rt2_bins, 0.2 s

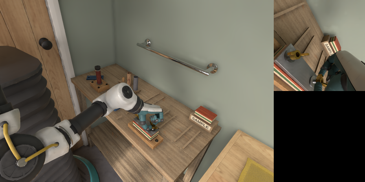R 335 -462 78, -7 -44 -90, 97 -24 4, 5, tips 17 32 106, 18 58 108, 7 44 67, -10 41 59, -21 41 54. Base. Camera -67 -632 572, 68 44 -59, 57 -82 4

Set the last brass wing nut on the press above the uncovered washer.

0 128 128 127 128 128 128 249 128 128 128 128 128 128 128 128 128 128 128 128 128 128 128 128 128 128
